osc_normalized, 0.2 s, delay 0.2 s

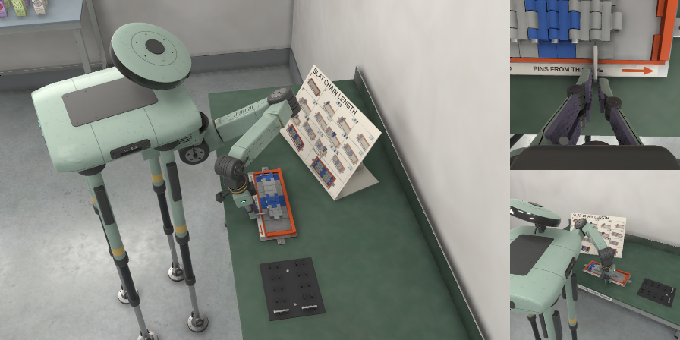R 310 -320 912, 27 -7 -96, -28 -96 -1, 7. Base. Camera -173 -1364 2349, 29 62 -73, 90 -43 -1

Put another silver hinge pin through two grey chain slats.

[0.011, -0.005, 0.000, 0.000, 0.000, 0.000, 1.00, 0.000, 0.000, 0.000]
